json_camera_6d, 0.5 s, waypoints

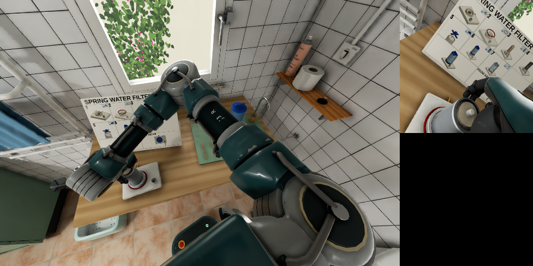R -292 150 533, -1 60 80, -20 -78 59, 70, tips 15 4 124, 24 89 125, 6 89 125, -10 40 62, -22 40 57. Base. Head -31 53. Camera 655, 0 -60 -80
{"arm": {"position": [-0.292, 0.150, 0.533], "rotation": [-0.979, 0.158, -0.129, -0.204, -0.784, 0.586], "gripper": 0.070, "thumb": [0.015, 0.004, 0.124], "index": [0.024, 0.089, 0.125], "middle": [0.006, 0.089, 0.125], "ring": [-0.010, 0.040, 0.062], "little": [-0.022, 0.040, 0.057]}, "base": [0.000, 0.000, 0.000], "head": [-0.540, 0.926]}

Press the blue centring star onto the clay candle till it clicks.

{"arm": {"position": [-0.243, 0.100, 0.517], "rotation": [-0.978, 0.161, -0.132, -0.208, -0.784, 0.585], "gripper": 0.056, "thumb": [0.015, 0.014, 0.124], "index": [0.024, 0.080, 0.125], "middle": [0.006, 0.081, 0.125], "ring": [-0.010, 0.040, 0.066], "little": [-0.021, 0.039, 0.060]}, "base": [0.000, 0.000, 0.000], "head": [-0.540, 0.925]}
